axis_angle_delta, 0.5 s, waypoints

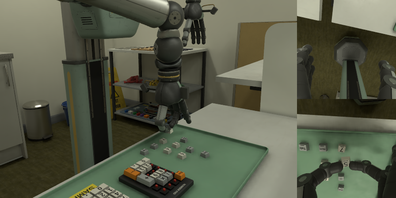R 492 -283 46, 1 3 -100, 0 100 3, 10, tips 0 -15 129, 23 91 139, 0 12 130, -23 88 141. L 399 96 276, 0 0 -100, 0 -100 0, 126, tips 0 76 145, 23 -74 147, 0 -74 147, -23 -74 147. Base. Camera 799 -882 327, -51 81 -27, 85 53 -2

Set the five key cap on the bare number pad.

right position: 3.4 -11.4 0.1; rotation: 0.06 0.06 -1.00 4.6; gripper: 0.0; thumb: 0.0 0.2 -0.2; index: 0.0 -0.6 0.3; middle: 0.0 -0.4 -0.2; ring: 0.0 0.1 -0.2
left position: 0.0 -0.1 0.0; rotation: 0.99 -0.03 -0.11 0.1
base: 0.0 0.0 0.0
